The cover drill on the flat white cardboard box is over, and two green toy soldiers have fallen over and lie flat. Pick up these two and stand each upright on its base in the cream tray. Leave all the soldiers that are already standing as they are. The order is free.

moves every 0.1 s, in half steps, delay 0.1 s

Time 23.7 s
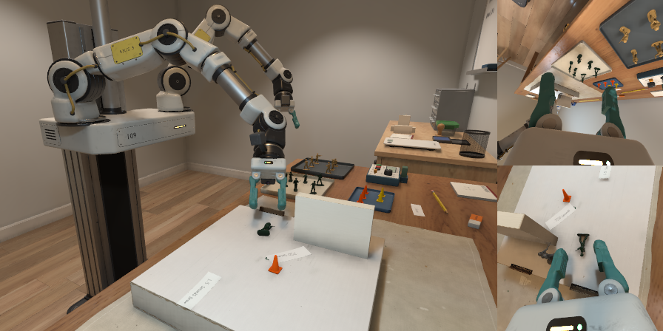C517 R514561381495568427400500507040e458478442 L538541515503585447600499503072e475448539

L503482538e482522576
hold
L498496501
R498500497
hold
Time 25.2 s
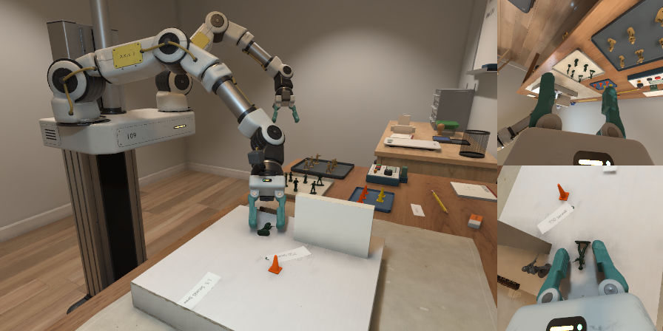C517 R514569376496568427400500505036e460484439 L539538524502585447600500503072e472451551

hold
R497500499
R497500499500500500464
hold
hold
hold
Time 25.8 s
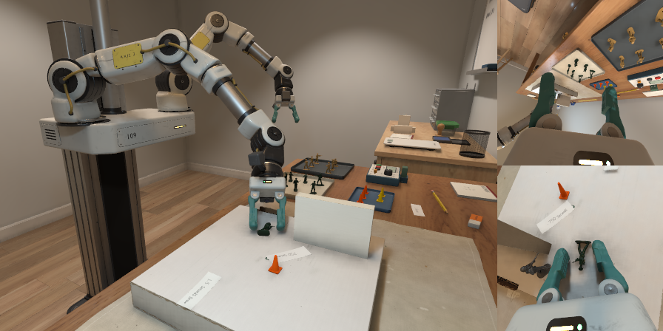C517 R514570375497568427400500505036e460484439 L539538524502585447600500503072e472451551

hold
hold
R497496499
R497482499
R496466500
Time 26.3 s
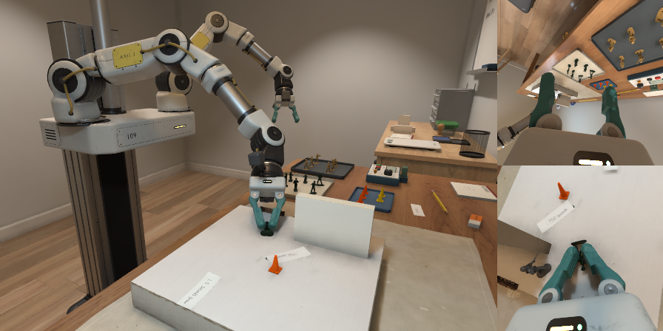C517 R514569375497568427400500505004e460484439 L539538524502585447600500503072e472451551

R487460506
R478466510
R481480507
hold
hold
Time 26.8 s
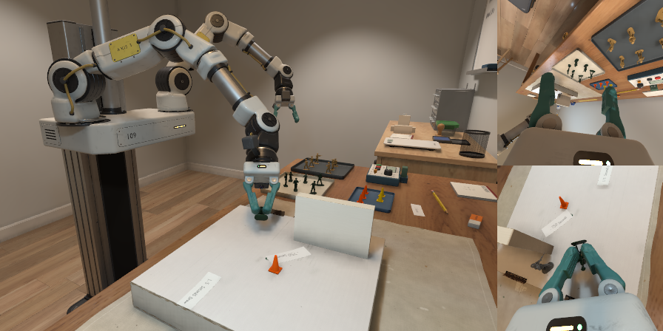C517 R511562377497568427400500505004e457477441 L539538524502585447600500503072e472451551

hold
hold
R500476507508500495500
R503456519517502489500e480454494
R507450541533504481500e466434477
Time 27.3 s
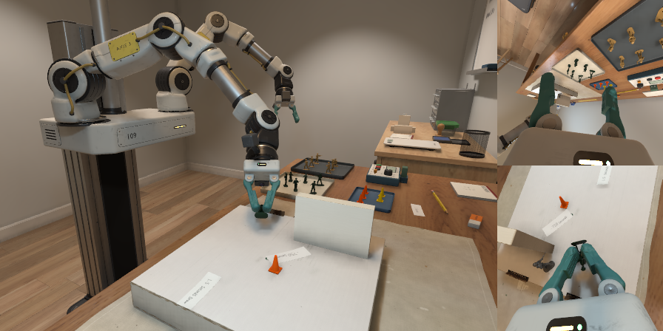C517 R511560378498571429400502505004e457475440 L540538524502585447600500503072e472451551

R511460562547506477500e456432450
R517468582559508474500e450438430
R523478595564510473500e451456424
R525486605566510474500e457476425
R525492612568510476500e463492424
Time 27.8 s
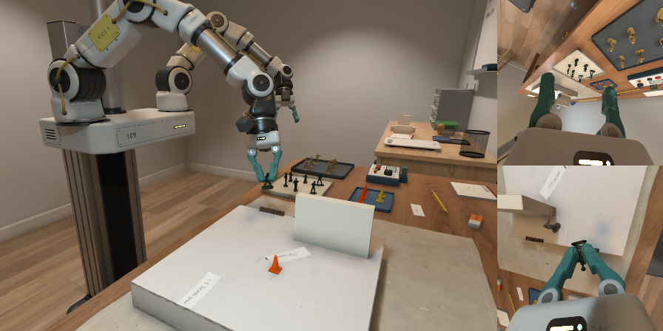C517 R516552397511593465403518516004e447460429 L539538524502585447600500503072e472451551

R525496617569512477500e472510423
R526500621569512482500e481528419
R526506626570512483500e489550417
R526510626570510486500e495570418
R526518626572510490500e503600420
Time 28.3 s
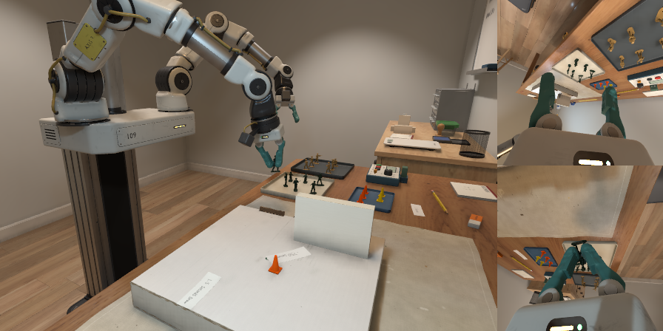C517 R522553427526595518409518537004e441463411 L539538524502585447600500503072e472451551

R526528626571510492500e508628428
R526548614561508494500e514648448
R521564596546506494500e517646475
R512574566528504496500e518612498
R504572536
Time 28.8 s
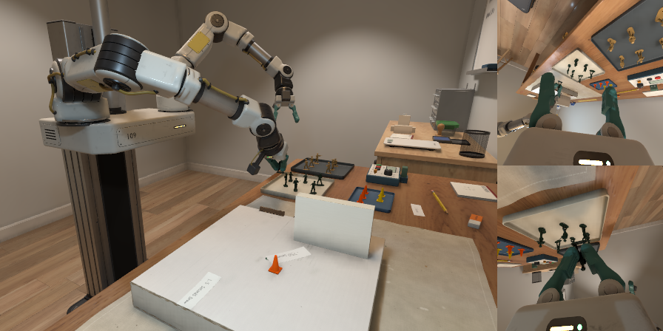C517 R528565455531574559412500547004e444493398 L539538524502585448600500503072e472451551

R500558514
R499542506
R497522499
hold
hold
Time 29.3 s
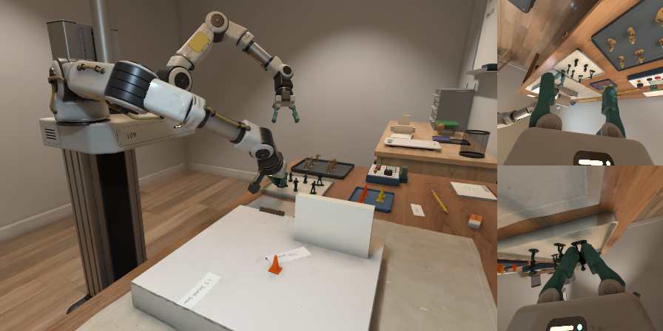C517 R529576459532573561412500547004e446505400 L539538524502585447600500503072e472451551

hold
R498500501
R498502501
R497506499
R497508499500498500500
R497506499
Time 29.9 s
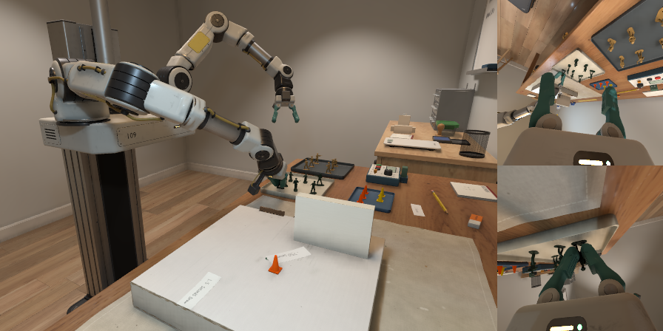C517 R529577459532573561412500547004e446505400 L539538524502585447600500503072e472451551

R498504501
R497502499
R497502499
R497502499
R499504498
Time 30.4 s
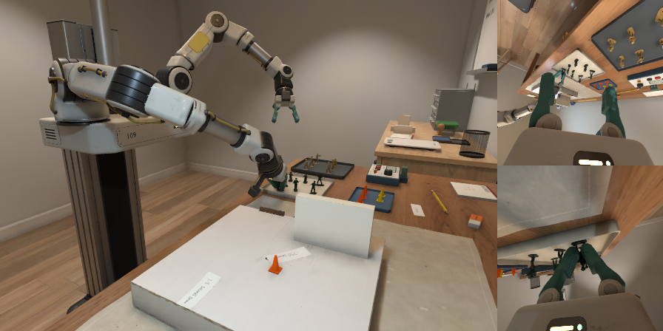C517 R529579459532573561411500547004e446507400 L539538524502585447600500503072e472451551

R499504498
R497498499
hold
hold
hold
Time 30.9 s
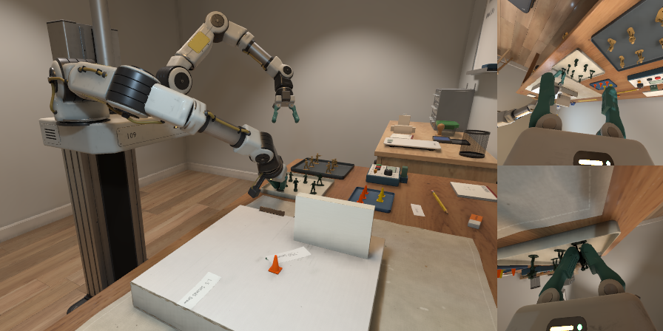C517 R529579459532573561411500547004e447507400 L539538524502585447600500503072e472451551

hold
hold
R499498498500500500520
hold
hold
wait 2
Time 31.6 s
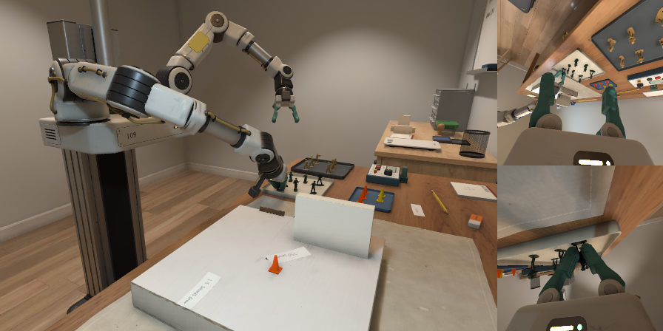C517 R529579459532573561411500547008e447507400 L539538524502585447600500503072e472451551

hold
R496496498
R492494491
R488488481
R484478475
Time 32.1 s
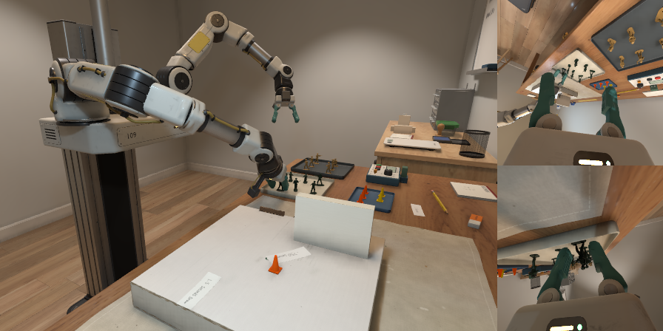C517 R528578458532573561411500547026e446507400 L539538524502585447600500503072e472451551

R483462470
R484448472
R486450478
R491470489
hold
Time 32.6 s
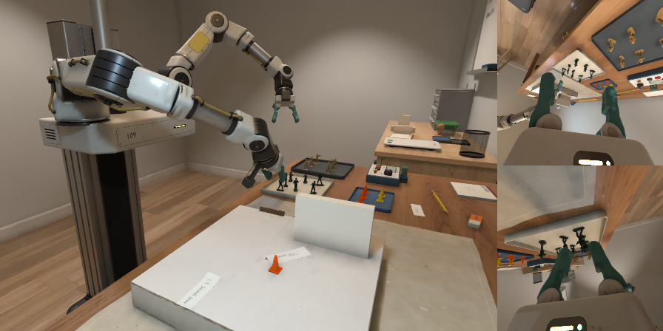C517 R525569451532573561412500547026e441500394 L539538524502585447600500503072e472451551

hold
hold
R494466490
R486434478500500500540
R476418459500500500540
R470426446500500500540
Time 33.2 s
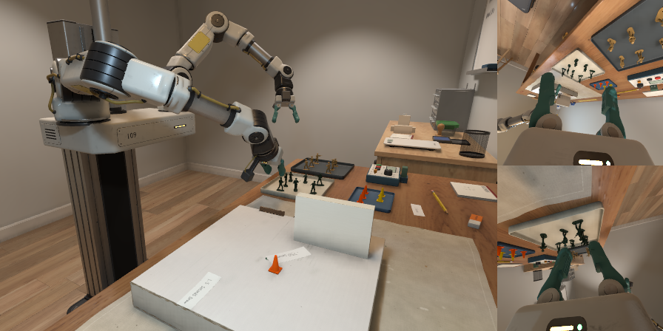C517 R524562449532573561412500547026e439496392 L540538524502585447600500503072e472451551

R469438444502500499540
R474450455502500499534
R484470475e477496486
R494486490e494506494
hold
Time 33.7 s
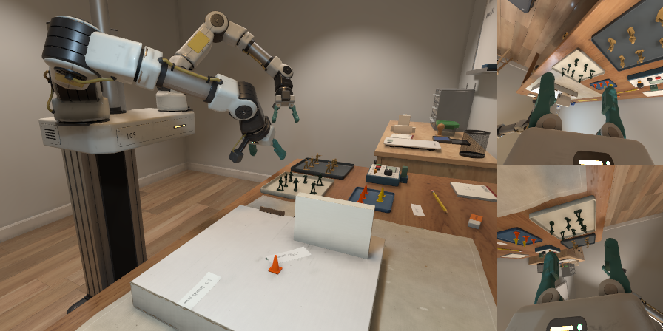C517 R518548438533573561412500547072e428488386 L539538524502585447600500503072e472451551

hold
hold
hold
hold
hold
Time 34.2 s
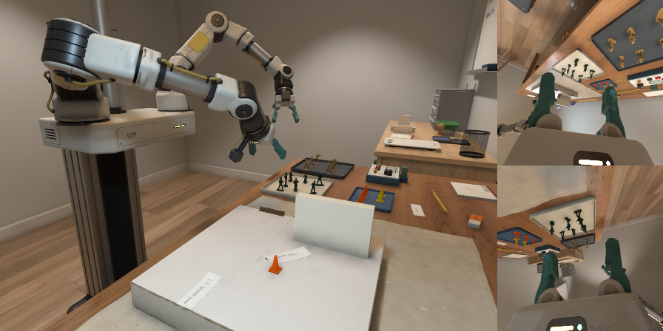C517 R518548438532573561412500547072e428489386 L539538524502585447600500503072e472451551

hold
hold
hold
hold
hold
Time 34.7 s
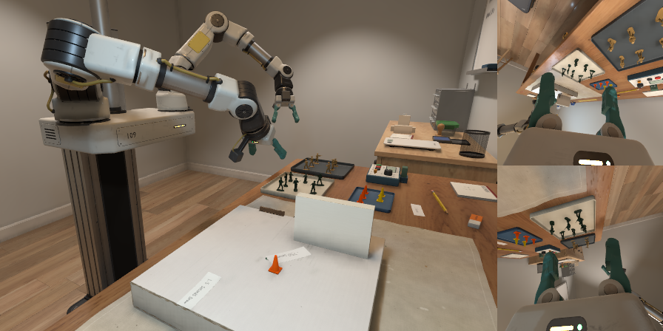C517 R518548438532573561412500547072e428489386 L539538524502585447600500503072e472451551

done
